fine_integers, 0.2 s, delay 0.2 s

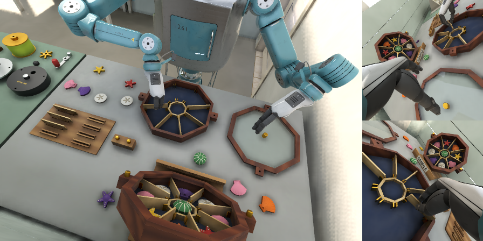R 470 -48 52, 7 -1 -100, 91 42 6, 0, tips 16 39 124, 21 53 125, 4 53 125. L 480 354 132, 0 0 -100, -71 71 0, 96, tips 15 12 123, 21 -106 124, 4 -106 125. Base. Camera 886 115 629, -54 -8 -84, -26 96 7
47028,-4842,5157,16569,25886,409,0,1563,3938,12382,2060,5345,12492,429,5275,12547,48033,35351,13228,-12030,28995,15,9600,1519,1198,12310,2120,-10566,12424,410,-10619,12530,0,0,0

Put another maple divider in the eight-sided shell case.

47035,-4934,3228,16577,25886,418,0,1716,5415,11848,2013,4502,12154,490,4647,12272,48035,35368,13224,-12031,28994,13,9600,1518,1198,12310,2120,-10566,12424,410,-10619,12530,3,5,0
